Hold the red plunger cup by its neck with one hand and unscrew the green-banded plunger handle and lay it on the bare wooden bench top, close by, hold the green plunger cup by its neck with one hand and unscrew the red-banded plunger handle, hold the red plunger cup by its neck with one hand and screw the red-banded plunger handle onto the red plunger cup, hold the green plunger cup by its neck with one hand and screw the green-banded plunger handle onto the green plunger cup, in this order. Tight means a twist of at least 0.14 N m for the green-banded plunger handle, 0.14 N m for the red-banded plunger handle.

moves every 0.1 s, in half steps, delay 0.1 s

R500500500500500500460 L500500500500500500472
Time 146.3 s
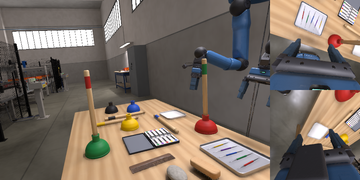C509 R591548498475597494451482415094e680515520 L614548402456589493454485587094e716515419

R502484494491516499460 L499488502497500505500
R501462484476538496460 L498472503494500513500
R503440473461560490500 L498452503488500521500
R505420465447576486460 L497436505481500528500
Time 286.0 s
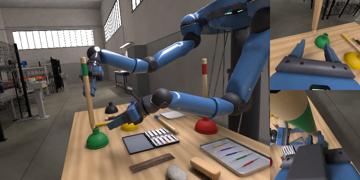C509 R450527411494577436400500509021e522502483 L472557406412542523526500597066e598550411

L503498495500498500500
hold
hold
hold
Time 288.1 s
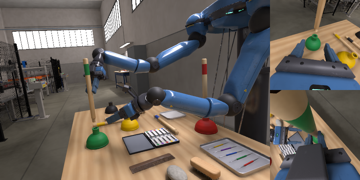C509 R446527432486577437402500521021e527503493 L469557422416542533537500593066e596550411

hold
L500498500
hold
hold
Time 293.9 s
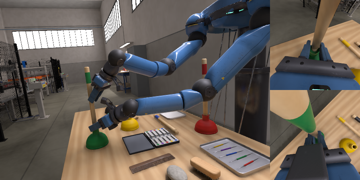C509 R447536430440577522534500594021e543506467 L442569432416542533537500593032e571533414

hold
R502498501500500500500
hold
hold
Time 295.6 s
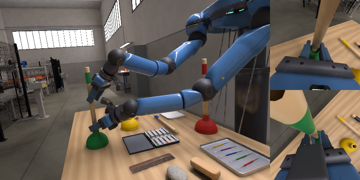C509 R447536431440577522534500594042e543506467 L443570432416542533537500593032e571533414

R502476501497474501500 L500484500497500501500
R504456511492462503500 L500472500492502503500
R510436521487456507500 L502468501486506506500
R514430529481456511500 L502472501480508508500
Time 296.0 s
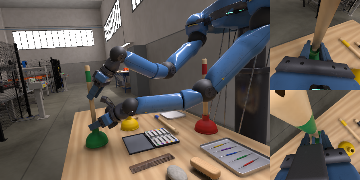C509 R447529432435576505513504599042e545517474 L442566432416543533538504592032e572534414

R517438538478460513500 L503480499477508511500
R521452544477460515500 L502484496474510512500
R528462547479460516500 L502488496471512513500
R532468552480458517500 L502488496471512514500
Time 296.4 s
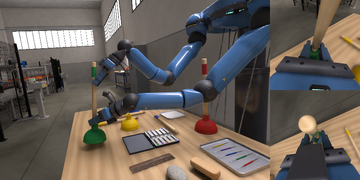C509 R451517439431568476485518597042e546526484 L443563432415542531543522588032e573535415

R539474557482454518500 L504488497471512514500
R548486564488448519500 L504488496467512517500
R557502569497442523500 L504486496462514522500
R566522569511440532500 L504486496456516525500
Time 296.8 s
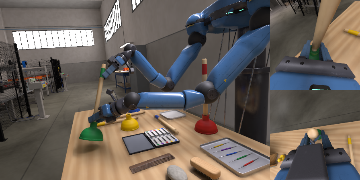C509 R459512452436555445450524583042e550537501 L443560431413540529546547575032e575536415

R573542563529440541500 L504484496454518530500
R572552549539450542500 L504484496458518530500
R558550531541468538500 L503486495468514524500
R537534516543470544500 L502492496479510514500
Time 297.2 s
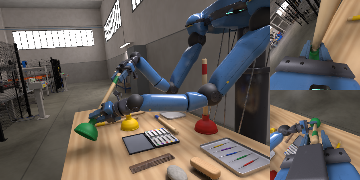C509 R474519465449550431417492555042e560546513 L444557430409530529541578548032e578539414

R515516505547460554500
R502504501550452561500 L500498500499500502500
R497502501551448563500
R500500500553448564500
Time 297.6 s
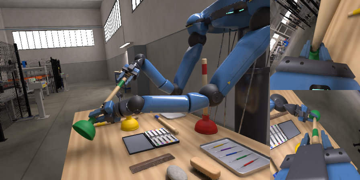C509 R479524467447553434419445520042e566550514 L444557429408527530537584539032e578539414

R502498501550448565500
R503498499550448565500
R500500500553448564500
R500500500553448564500
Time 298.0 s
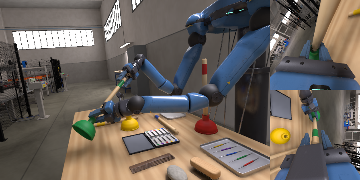C509 R479524467447553434458416466042e566550514 L444557429408527530537584539032e578539414

R500500500550448565490
R502500501550448565500
R502498501551448563460
R502498501537462547460
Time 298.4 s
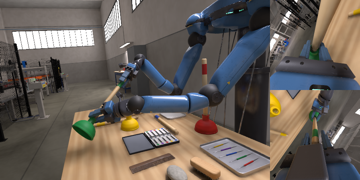C509 R479524467447553434520432429041e566550514 L444557429408527530537584539032e578539414

R500498500516484521500
hold
hold
hold
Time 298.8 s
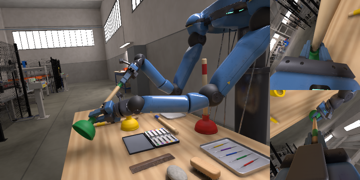C509 R479524467448553434545452425021e566549514 L444557429408527530537584539032e578539414

R502500501496504496500
R503500499475526470500
R501500498453548441500
R500498500444558429500 L502498501500500500500
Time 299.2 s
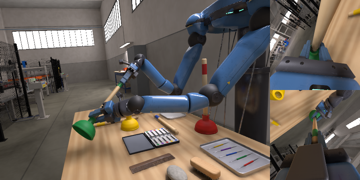C509 R479524467447553434533441426021e566550514 L444557429408527530537584539032e578539414

R500500500441558426500
R500500500441560426500
R501500498443560427500
R501500498443560427500
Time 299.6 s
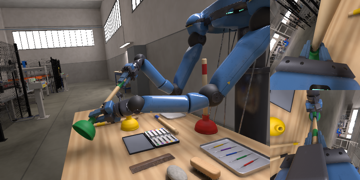C509 R479524467447553434465415460021e566550514 L444557429408527530537584539032e578539414

R501500498441560426500 L501498498
R500500500441560426500
R500500500441558426500
R500500500441558426500
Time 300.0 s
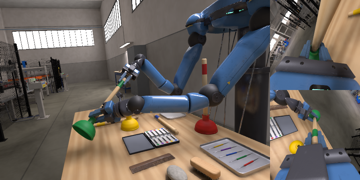C509 R479524467447553434419446521021e566550514 L444557429408527530537584538032e578539414

R500498500443558427500
R501498498443558427500
R501498498441560426500
R500500500441560426500
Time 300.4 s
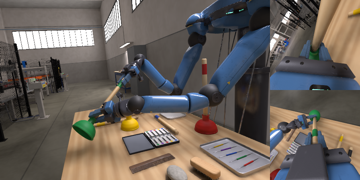C509 R479524467447553434428512568021e566549514 L444557429408527530537584539032e578539414

R500500500441558426500
R500500500441558426500
R503498499441558426500
R503498499441560426500
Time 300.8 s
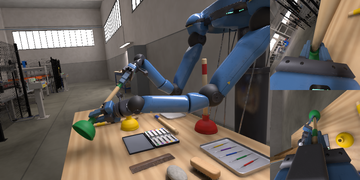C509 R478524467447554434495576565021e566549514 L444557429408527530537584539032e578539414

R501498498441560426500
R500500500440558428500
R500500500440558428500
R500498500441560426500
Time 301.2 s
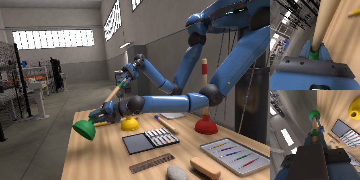C509 R479525467447554434554581523021e566549514 L444557429408527530537584539032e578539414

R501498498441560426500
R501500498440560428500
R500500500442558429500
R500498500442558429500
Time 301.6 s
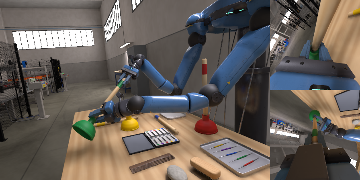C509 R478525467447554434585536461021e566549514 L444557429408527530537584539032e578539414

R500498500444556432510
R502498501466536456500
R500498500487512485500
hold
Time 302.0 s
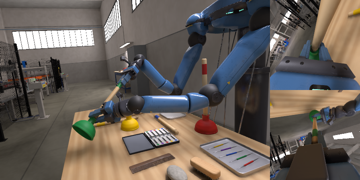C509 R478525467448554434567479429021e565549514 L444557429408527530537584539032e578539414

hold
hold
R503500499504496506500
R503500499524476532500
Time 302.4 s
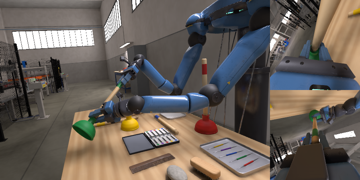C509 R478525467448553434567477429031e565549514 L444557429408527530537584539032e578539414

R502498501548452560500
R502498501558442571500
R500500500557442573500
R500500500557440573500
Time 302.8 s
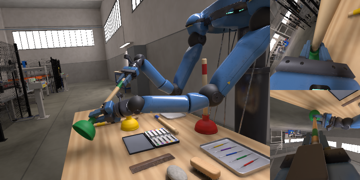C509 R478525467447553434585533459031e566549514 L444557429408527530537584539032e578539414

R502500501559440574500
R502498501559440574500
R501498498557440573500
R500498500559440574500
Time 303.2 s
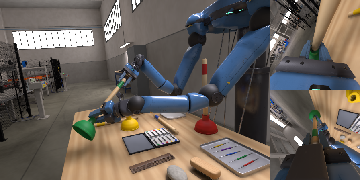C509 R478525467447553434563577512031e566549514 L444557429408527530537584539032e578539414

R502498501559442574500
R502498501557442573500
R500500500557440573500
R500500500559440574500
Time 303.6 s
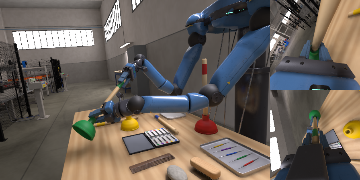C509 R478524467447553434499577563031e566549514 L444557429408527530537584539032e578539414

R502498501559442574500
R502498501557442573500
R500500500559440574500
R500500500559440574500
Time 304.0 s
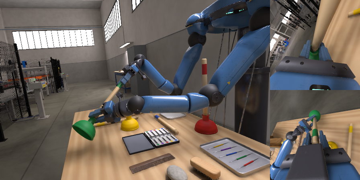C509 R478524467447553434435526572031e566549514 L444557429408527530537584539032e578539414

R503498499559440574500
R502498501557442573500
R500500500557442573500
R500500500559440574500
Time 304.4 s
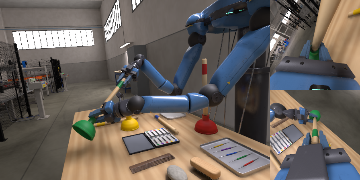C509 R478524467447553434416456532031e566549514 L444557429408527530537584539032e578539414

R503498499559440574500
R502498501559442574500
R500500500559442574500
R500500500557440573500
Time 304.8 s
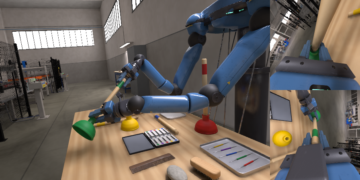C509 R478525467447553434453417470031e566549514 L444557429408527530537584539032e578539414

R502498501557440573500
R502498501559440574500
R500498500555446570469
R500498500532466543500
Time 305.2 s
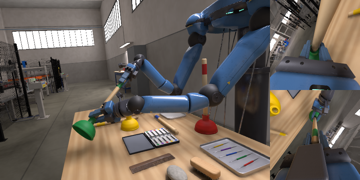C509 R478525467448554434523434428031e565549514 L444557429408527530537584539032e578539414

R502500501511488514500
R502500501
hold
hold
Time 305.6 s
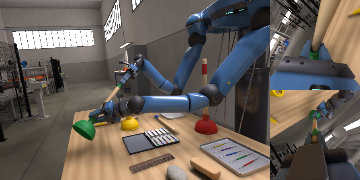C509 R478525467447553434545451425021e566549514 L444557429408527530537584538032e578539414

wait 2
R501500498476524468500
R501500498451550437500
R501500498443558427500
R500500500441558426500
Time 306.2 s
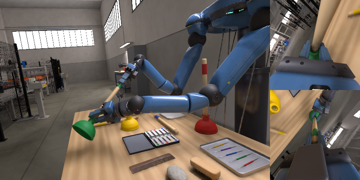C509 R478525467447553434508426434021e566549514 L444557429408527530537584539032e578539414

R500500500441558426500
R501498498443558427500
R501498498441558426500
R501500498441560426500
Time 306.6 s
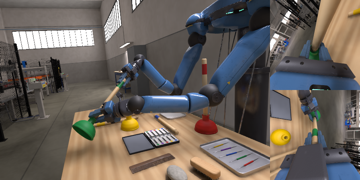C509 R478525467447553434442420481021e566549514 L444557429408527530537584539032e578539414

R501500498441558426500
R500500500441558426500
R500498500441558426500
R501498498441558426500
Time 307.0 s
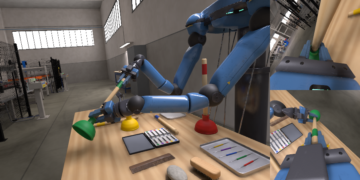C509 R478525466447554434415469542021e566549513 L444557429408527530537584539032e578539414

R501498498441560426500
R501500498440558428500
R500500500440558428500
R500498500441560426500
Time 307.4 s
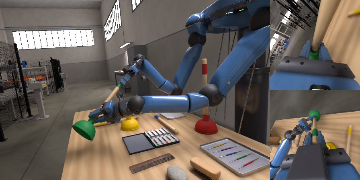C509 R478525466447554434445538574021e566549513 L444557429408527530537584539032e578539414

R500498500441560426500
R500500500440560428500
R500500500440560428500
R500498500443560427500
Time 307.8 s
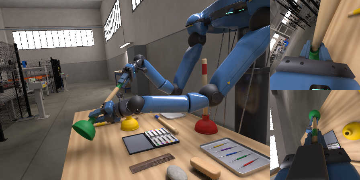C509 R478525466448553434513582556021e566549513 L444557429408527530537584539032e578539414

R500498500443560427500
R501500498440560428500
R500500500440560428500
R500498500443560427500
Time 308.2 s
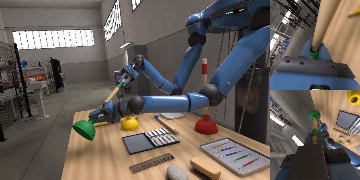C509 R478525466448553434572570499021e566549513 L444557429408527530537585538032e578539414

R500498500443560427500
R500500500443560427500
R500500500441560426500
R500500500444556432510
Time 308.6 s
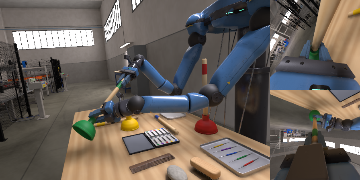C509 R478525466448554434582510444021e565549513 L444557429408527530537584539032e578539414

R503500499467534459500
R503500499489512486500
hold
R500498500504496506500
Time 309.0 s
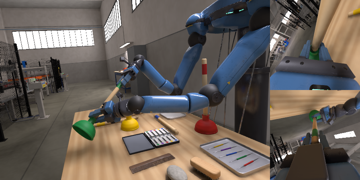C509 R478525466447553434566477429031e566549513 L444557429408527530537584539032e578539414

R500498500524474532500
R502500501547452559500
R502498501558442571500
R500498500559442574500
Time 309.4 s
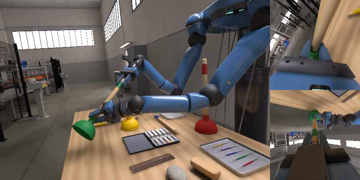C509 R478525466448554434585524452031e566549513 L444557429408527530537584539032e578539414

R500498500559440574500
R502500501557440573500
R502500501557440573500
R500500500557442573500
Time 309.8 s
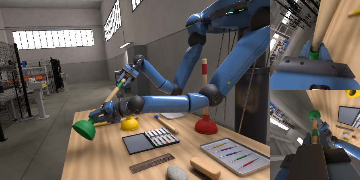C509 R478525466448553434569573504031e566549513 L444557429408527530537584539032e578539414

R500498500559440574500
R502498501559440574500
R502498501559440574500
R500500500557442573500
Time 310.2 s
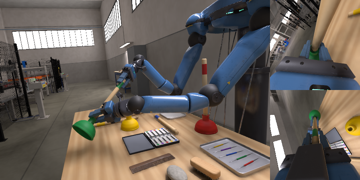C509 R478525466448553434498577563031e566549513 L444557429408527530537584539032e578539414

R500500500557442573500
R503500499559440574500
R503498499559440574500
R500498500559440574500
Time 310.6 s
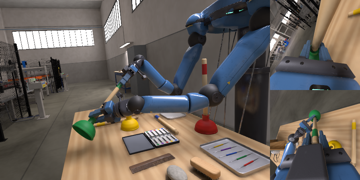C509 R478525466448553434441534574031e566549513 L444557429408527530537584539032e578539414

R500498500559440574500
R502500501559442574500
R502500501557442573500
R502498501557440573500
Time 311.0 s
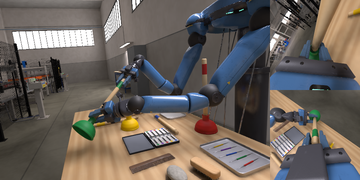C509 R478525466447553434415464539031e566549513 L444557429408527530537584539032e578539414

R500498500559440574500
R500498500559442574500
R500498500557442573500
R502500501557440573500
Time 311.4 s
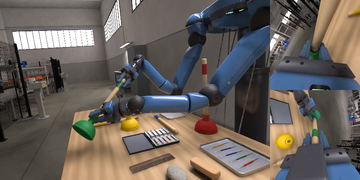C509 R478525466447553434446419477031e565549513 L444557429408527530537584539032e578539414

R502500501559440574500
R502500501559440574500
R501498498557440573500
R500498500553446569469
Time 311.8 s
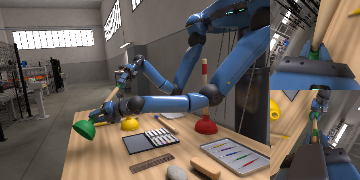C509 R478525466448554434514429431031e565549513 L444557429408527530537584539032e578539414

R500498500534466544500
hold
hold
R502500501
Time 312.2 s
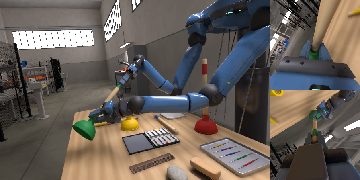C509 R478525466447554434545451425021e565549513 L444557429408527530537584539032e578539414

hold
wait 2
R500500500475524470500
R500500500452548440500
R501498498444558429500
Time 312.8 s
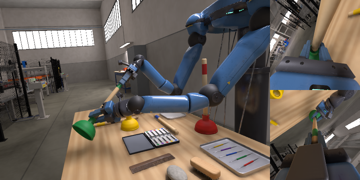C509 R478525466447553434534442426021e566549513 L444557429408527530537585538032e578539414

R503498499443558427500
R501498498443558427500
R500500500443558427500
R500500500442558429500
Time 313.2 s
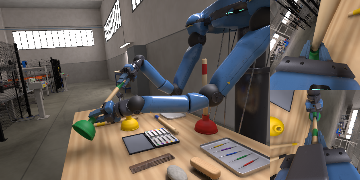C509 R478525466447553434466416459021e566549513 L444557429408527530537584539032e578539414

R502500501442558429500
R500498500443558427500
R501498498443558427500
R501498498442558429500
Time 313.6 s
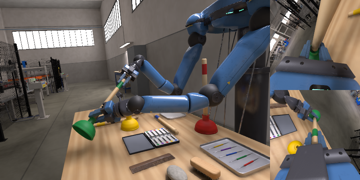C509 R478525466447554434419444519021e566549513 L444557429408527530537584539032e578539414

R501500498442558429500
R500498500442558429500
R500498500442558429500
R500498500440558428500
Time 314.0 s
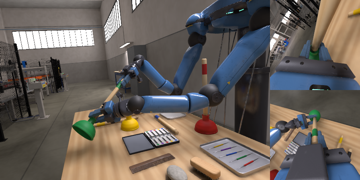C509 R477526465447554434430517570021e565549513 L444557429408527530537584539032e578539414

R500498500442558429500
R502498501442558429500 L502498501
R502498501442558429500
R500500500442558429500
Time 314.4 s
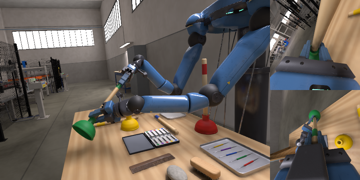C509 R477526465448554434481568571021e565549513 L444557429408527530537584539032e578539414

R500500500442558429500
R500498500443560427500
R501498498443560427500
R501500498442560429500
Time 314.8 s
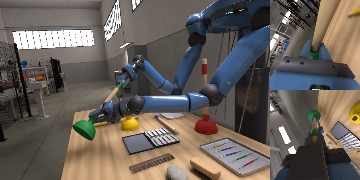C509 R477526465448554434549583529021e565549513 L444557429408527530537584539032e578539414

R502500501442560429500
R500498500442558429500
R500500500442558429500
R500500500443558427500
